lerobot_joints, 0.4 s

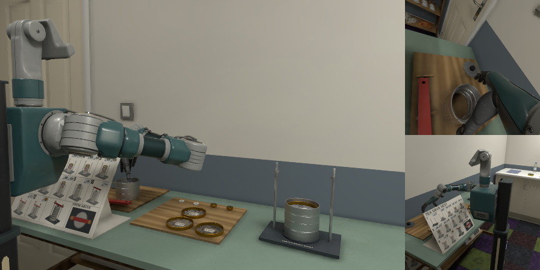R joints 71 44 -72 114 61 -66 31, 522 -23 117, 1 2 -100, 78 63 2, 96, tips 15 -21 118, 21 114 119, 4 115 120, -13 115 117, -28 113 96. Torso joints 639. Base. Camera -577 -657 416, 96 25 -10, 25 -97 2
{"j1.pos": 71.2, "j2.pos": 43.9, "j3.pos": -72.4, "j4.pos": 113.9, "j5.pos": 61.2, "j6.pos": -65.6, "j7.pos": 31.0, "grip.pos": 100, "thumb_x.pos": 15.0, "thumb_y.pos": -21.3, "thumb_z.pos": 118.3, "index_x.pos": 21.2, "index_y.pos": 114.1, "index_z.pos": 119.0, "middle_x.pos": 3.6, "middle_y.pos": 114.8, "middle_z.pos": 119.9, "ring_x.pos": -12.9, "ring_y.pos": 115.4, "ring_z.pos": 116.6, "little_x.pos": -28.5, "little_y.pos": 113.0, "little_z.pos": 96.0, "t1.pos": 638.8, "forward.pos": 0.0, "left.pos": 0.0, "turn_left.pos": 0.0}

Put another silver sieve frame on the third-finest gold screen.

{"j1.pos": 71.0, "j2.pos": 44.0, "j3.pos": -72.4, "j4.pos": 114.2, "j5.pos": 61.0, "j6.pos": -65.5, "j7.pos": 31.0, "grip.pos": 100, "thumb_x.pos": 15.0, "thumb_y.pos": -21.7, "thumb_z.pos": 117.3, "index_x.pos": 21.2, "index_y.pos": 114.2, "index_z.pos": 119.0, "middle_x.pos": 3.7, "middle_y.pos": 114.4, "middle_z.pos": 120.3, "ring_x.pos": -12.9, "ring_y.pos": 115.4, "ring_z.pos": 116.6, "little_x.pos": -28.5, "little_y.pos": 113.2, "little_z.pos": 96.1, "t1.pos": 638.8, "forward.pos": 0.0, "left.pos": 0.0, "turn_left.pos": 0.0}
